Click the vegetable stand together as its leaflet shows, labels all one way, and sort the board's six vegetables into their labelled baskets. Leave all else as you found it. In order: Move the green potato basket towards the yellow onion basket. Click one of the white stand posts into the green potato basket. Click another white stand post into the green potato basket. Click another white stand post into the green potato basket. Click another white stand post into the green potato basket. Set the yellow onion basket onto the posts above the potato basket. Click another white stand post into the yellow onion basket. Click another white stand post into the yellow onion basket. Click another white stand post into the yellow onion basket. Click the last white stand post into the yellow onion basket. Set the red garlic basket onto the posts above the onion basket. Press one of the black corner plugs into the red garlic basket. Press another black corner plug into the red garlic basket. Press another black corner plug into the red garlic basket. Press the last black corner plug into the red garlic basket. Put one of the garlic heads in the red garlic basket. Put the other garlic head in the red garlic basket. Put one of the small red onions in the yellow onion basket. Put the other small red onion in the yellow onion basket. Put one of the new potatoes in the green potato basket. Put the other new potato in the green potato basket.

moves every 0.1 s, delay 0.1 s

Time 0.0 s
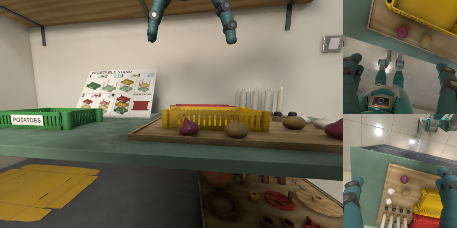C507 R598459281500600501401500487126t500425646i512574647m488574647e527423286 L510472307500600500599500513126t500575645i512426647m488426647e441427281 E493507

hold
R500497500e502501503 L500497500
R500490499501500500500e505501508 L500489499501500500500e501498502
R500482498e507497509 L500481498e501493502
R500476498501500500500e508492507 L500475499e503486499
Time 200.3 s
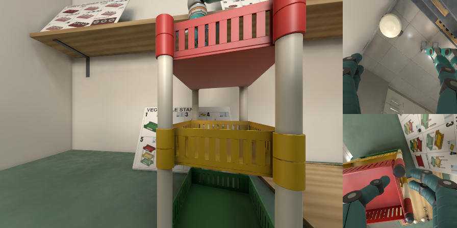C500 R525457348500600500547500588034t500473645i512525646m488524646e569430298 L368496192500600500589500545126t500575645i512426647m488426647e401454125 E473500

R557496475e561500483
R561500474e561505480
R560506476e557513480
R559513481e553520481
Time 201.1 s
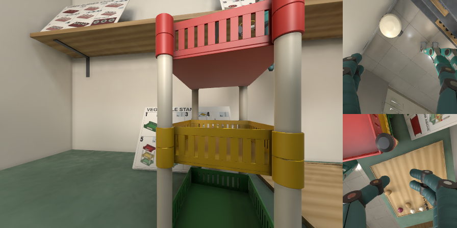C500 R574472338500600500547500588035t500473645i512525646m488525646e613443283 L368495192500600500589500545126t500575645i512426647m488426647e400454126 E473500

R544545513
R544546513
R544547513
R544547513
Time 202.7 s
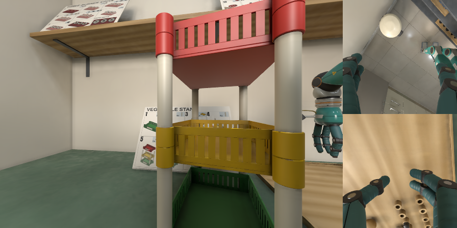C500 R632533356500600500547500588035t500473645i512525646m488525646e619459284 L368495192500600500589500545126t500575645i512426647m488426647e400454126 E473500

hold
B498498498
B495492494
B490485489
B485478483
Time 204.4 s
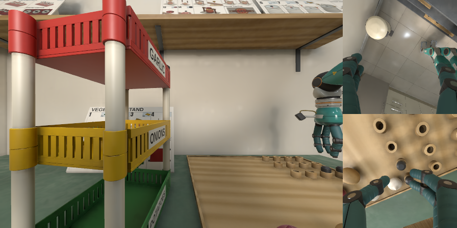C500 R632533356500600500547500588035t500473645i512525646m488525646e620459284 L368496192500600500589500545126t500575645i512426647m488426647e401454125 E473500

hold
hold
hold
hold
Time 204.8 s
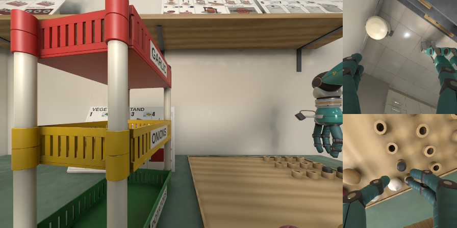C500 R632533356500600500547500588035t500473645i512525646m488525646e619459284 L368495192500600500589500545126t500575645i512426647m488426647e400454126 E473500

E498500
E486500
E469500
E461500
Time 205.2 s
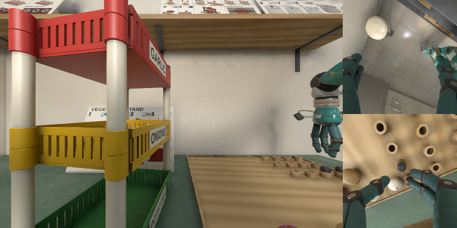C500 R628533360500600500544500590035t500473645i512525646m488525646e618459287 L369495188500600500588500547126t500575645i512426647m488426647e403454123 E471500

E469500
hold
hold
hold
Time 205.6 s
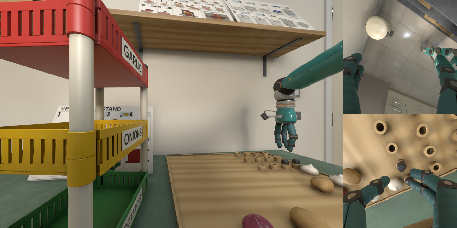C500 R609533375500600500533500595035t500473645i512525646m488525646e608459302 L375496172500600500581500558126t500575645i512426647m488426647e417454111 E464500

hold
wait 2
R500500500500507500500i500501500m500501500
R500501500500515500500
R500502500500521500500
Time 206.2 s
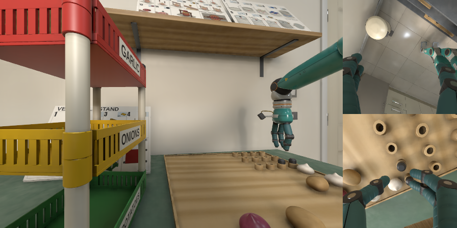C500 R609533375500600499543501591035t500473645i512526646m488525646e608459302 L375496171500600500581500558126t500575645i512426647m488426647e417454111 E464500

R500502501501524500500
R500502501501525500500
R500502500500526500500
R500502501500526499500
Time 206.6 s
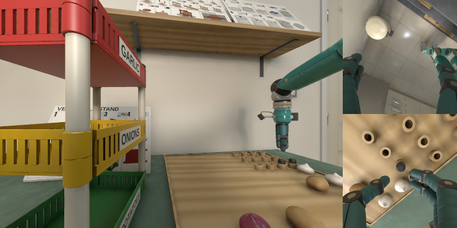C500 R609534376499600500569501572036t500473645i512526646m488526646e608459302 L375496171500600500581500558126t500575645i512426647m488426647e417454111 E464500

R500502501500525499500
R500502500501525500500
R500502500501526500500
R500502500500526500500
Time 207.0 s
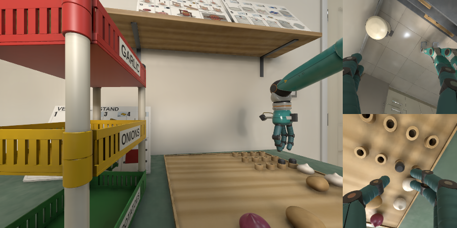C500 R609535376500600500593500536036t500473645i512526646m488526646e608460302 L375496171500600500581500558126t500575645i512426647m488426647e417454111 E464500

R499502501500525500500
R499502501501525500500
R500502500501526500500
R501503500500526500500
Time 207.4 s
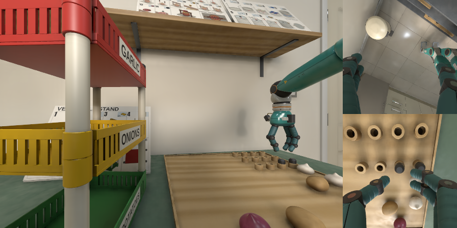C500 R609536376500600500600500497036t500473645i512526646m488526646e608460303 L375496171500600500581500558126t500575645i512426647m488426647e417454111 E464500

R500503500500526500500
R499502501500526499500
R500502501500525499500
R500502501500525500500
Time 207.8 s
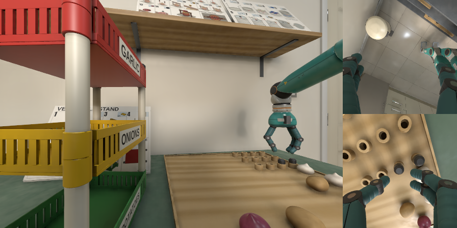C500 R609537376500600500591500459036t500473645i512526646m488526646e607460303 L375496171500600500581500558126t500575645i512426647m488426647e417454111 E464500

R500502500501526500500
R500502500501526500500
R500502500500526500500
R500502500500526500500
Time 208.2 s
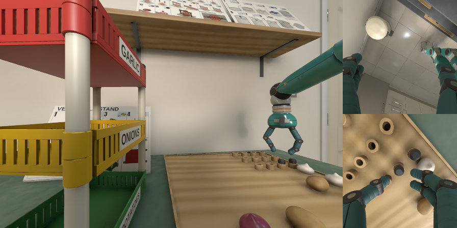C500 R609538376500600500572500431036t500473645i512526646m488526646e607461304 L375496171500600500581500558126t500575645i512426647m488426647e417454111 E464500

R500502501500525499500
R501502501500525499500
R500502500501525500500
R500502500501525500500
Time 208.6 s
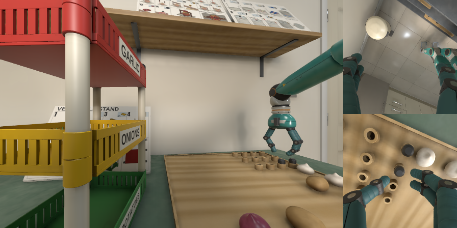C500 R609539377500600500537500407036t500473645i512526646m488526646e607461304 L375496171500600500581500558126t500575645i512426647m488426647e417454111 E464500

R500502500500523500500
R500502500500519500500
R500501500500513500500
R500500500500507500500
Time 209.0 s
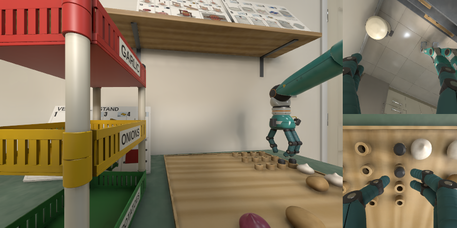C500 R609539377500600500509500400036t500473645i512526646m488526646e607461304 L375496171500600500581500558126t500575645i512426647m488426647e417454111 E464500

hold
hold
R499510500500499500500
R498519500
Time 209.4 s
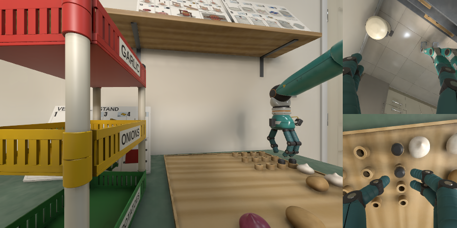C500 R609541377500600500507500400036t500473645i512526646m488526646e606461305 L375496171500600500581500558126t500575645i512426647m488426647e417454111 E464500

R499521500
R500517500
R501510499
hold
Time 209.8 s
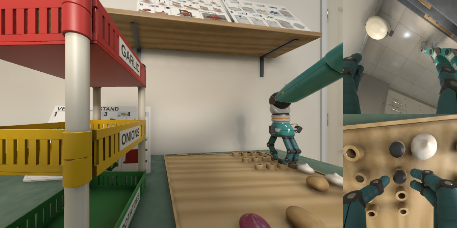C500 R608548376500600500507500400036t500473645i512526646m488526646e605464306 L375495171500600500581500558126t500575645i512426647m488426647e417454111 E464500

R500500500
hold
Rt500504500i500496500m500497500
Rt500505500m500496500
Rt500505500i500495500
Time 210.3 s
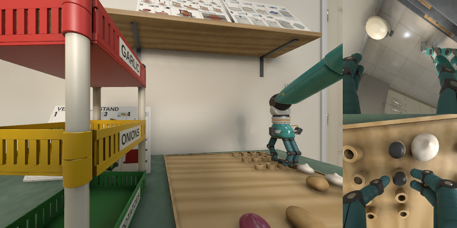C500 R608548376500600500507500400031t500476645i512524646m488524646e605464306 L375496171500600500581500558126t500575645i512426647m488426647e417454111 E464500

Rt500505500i500496500m500496500
Rt500505500i500496500m500496500
Rt500505500i500496500
Rt500502500i500496500m500496500
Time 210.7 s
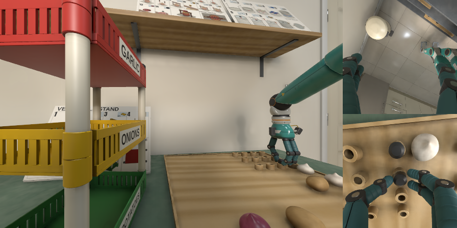C500 R608548376500600500507500400022t500481645i512520646m488520646e605464306 L375496171500600500581500558126t500575645i512426647m488426647e417454111 E464500

Rt500499500i500496500m500496501
Ri500496501
Ri500495500m500496500
Ri500500499m500495500
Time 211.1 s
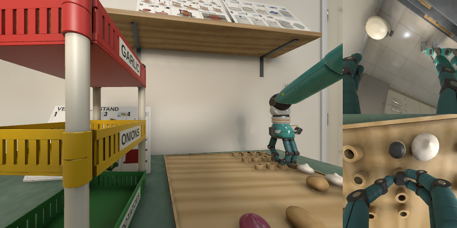C500 R608548376500600500507500400019t500480646i512515647m488516647e605464306 L375496171500600500581500558126t500575645i512426647m488426647e417454111 E464500

Ri500501500m500494500
hold
Rt500510496i500492498m500494497
Rt500520492i500484494m500487494
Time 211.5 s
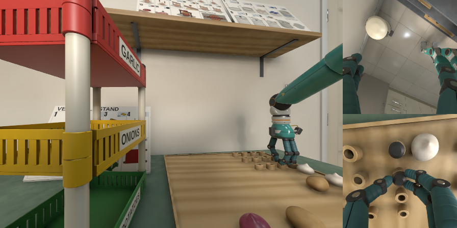C500 R608548376500600500507500400017t500480646i512515647m488513647e605464306 L375496171500600500581500558126t500575645i512426647m488426647e417454111 E464500

Rt500526487i500480491m500482490
R499498500t500519492i500485494m500486493
R497485499t500519492i500484494m500485493
R493471496
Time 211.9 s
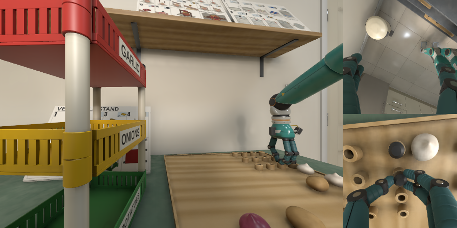C500 R608546376500600500507500400013t500483645i512514646m488512646e606463305 L375495171500600500581500558126t500575645i512426647m488426647e417454111 E464500

R479466488
R464468480t500521490i500482492m500483492
R456468477t500520491i500483493m500484493
R454466476500500500500t500522490i500481492m500482492
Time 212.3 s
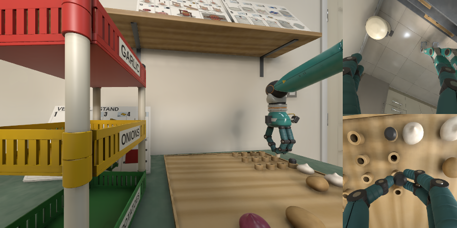C500 R595531369500600500507500400013t500483645i512514646m488512646e613458297 L375496171500600500581500558126t500575645i512426647m488426647e417454111 E464500

R454466475t500525488i500479491m500480491
R454466475t500526487i500478490m500479490
R454466475
R454465475
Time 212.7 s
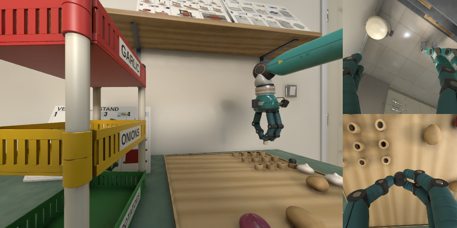C500 R577517359501600501507501400013t500483645i512514646m488512646e615456294 L375496171500600500581500558126t500575645i512426647m488426647e417454111 E464500

R454466476499499501500
R454466476
R454466475
R453465475
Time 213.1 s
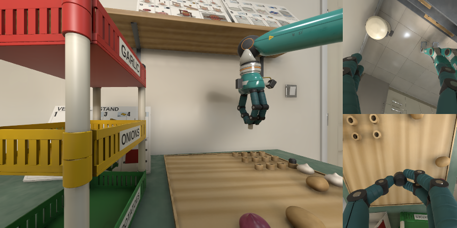C500 R558502348500600500508500400013t500483645i512514646m488512646e611454297 L375496171500600500581500558126t500575645i512426647m488426647e417454111 E464500

R454465475e478485513
R454465475t500524489i500480491m500481491e475480512
R454465476t500521491i500482492m500483493e472479512
R454466476500500500500t500518492i500484493m500486493e470481512
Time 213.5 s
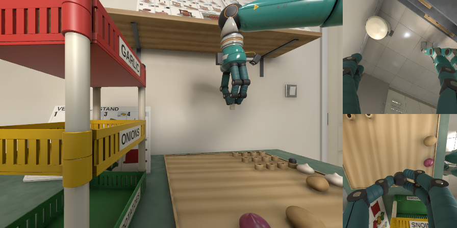C500 R538487336500600500508500400013t500483645i512514646m488512646e600446303 L375495171500600500581500558126t500575645i512426647m488426647e417454111 E464500

R454466476
R454466475
R454465475
R454465475500500501500
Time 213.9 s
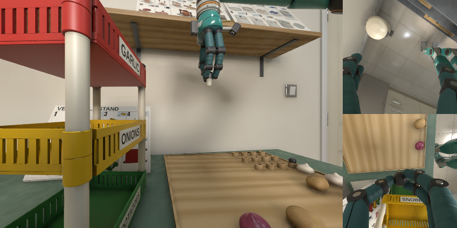C500 R515470324501600500509500400013t500483645i512514646m488512646e584436307 L375495171500600500581500558126t500575645i512426647m488426647e417454111 E464500

R453468475e458475498
R452472474
R450477472
R448484471500499500500
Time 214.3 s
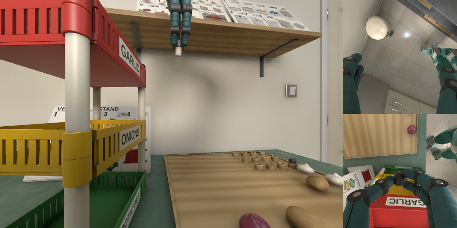C500 R497458314501600500509500400013t500483645i512514646m488512646e564427306 L375496171500600500581500558126t500575645i512426647m488426647e417454111 E464500

R446491471m500486494
R445496470t500520492i500483493m500485494
R445499470t500522490i500481491m500483492e450491483
R446500470t500518493i500484493m500486494e451493479
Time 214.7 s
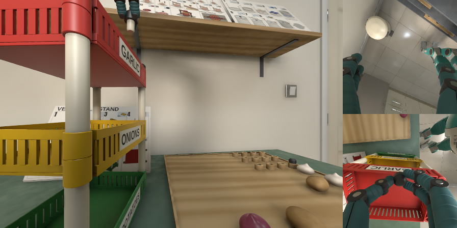C500 R473455300501600500510500400013t500483645i512514646m488512646e541422300 L375496171500600500581500558126t500575645i512426647m488426647e417454111 E464500

R446500470t500521491i500482492m500484493
R446500470t500523489i500480491m500481492
R448499471501499501500t500526487i500478489m500480490
R453500474
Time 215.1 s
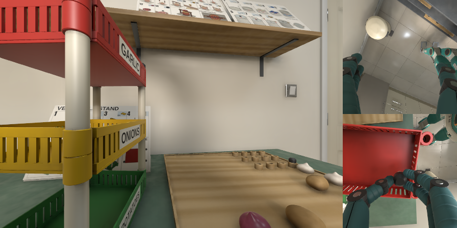C500 R450454287501600500510500400013t500483645i512514646m488512646e517421288 L375495171500600500581500558126t500575645i512426647m488426647e417454111 E464500

R463500480
R474500486500500501500
R487500493t500524489i500480491m500482492
Rt500518492i500484493m500486494
